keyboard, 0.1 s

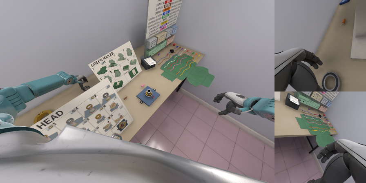R 435 443 215, 0 100 0, 24 0 97, 57, tips 15 11 124, 24 83 125, 6 83 125. L -447 605 494, 0 100 0, 16 0 -99, 77, tips 15 -1 124, 24 -93 126, 6 -93 125. Base. Head 14 55. Camera 665, 0 82 58, 100 0 0

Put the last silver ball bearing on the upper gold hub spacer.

L> a1 f1
